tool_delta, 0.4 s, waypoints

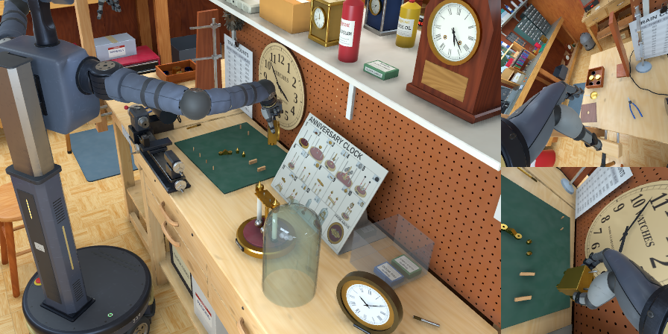R 85 946 1760, 26 97 0, -1 0 100, 50, tips 15 14 124, 23 79 126, 6 79 125, -10 43 56, -22 42 50. L -581 655 2196, 0 100 0, -48 0 -88, 96, tips 15 12 123, 21 -106 124, 4 -106 125, -13 -107 122, -28 -104 102. Base. Camera 1111, 0 54 84, 100 0 0

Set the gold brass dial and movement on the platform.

R497428466512500547485t502535491i498482497m500482495r500500500l500500500 L499501500500500500500 B500500500
